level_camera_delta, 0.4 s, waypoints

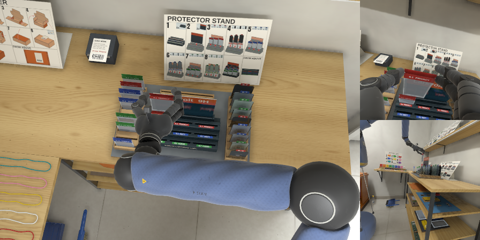R -64 998 464, 11 42 90, 99 -14 -6, 73, tips 0 -49 177, 15 45 178, -15 48 178. Base. Camera 2200, 0 93 36, 100 0 0

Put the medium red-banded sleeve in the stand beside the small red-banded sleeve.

R569550496500501500485t500502500i500500500m500496500 B500500500
